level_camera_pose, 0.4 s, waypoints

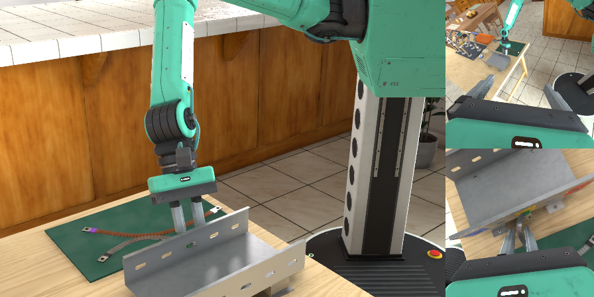R -54 503 785, 19 89 -41, -91 0 -41, 21. L 503 124 807, -78 59 19, 46 34 82, 110. Camera 526, 0 39 92, 100 0 0
R486626446519589459409500459021 L626531452422559519546534582110

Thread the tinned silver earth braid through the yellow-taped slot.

R487628446519589458408501461021
